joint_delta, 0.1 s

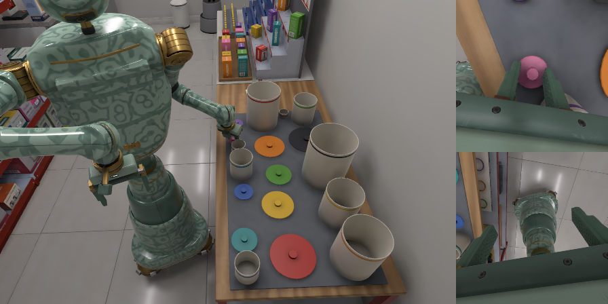R joints 105 19 -104 101 -108 94 -128, 409 -40 347, 0 0 -100, 0 -100 0, 110. L joints -38 -8 38 118 29 -100 124, 20 449 30, -22 26 -94, 79 62 -1, 33. Torso joints 487. Base. Camera 947 71 982, -65 24 -72, 39 92 -4

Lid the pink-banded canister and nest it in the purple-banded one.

L501501499495497506499500 B500500500
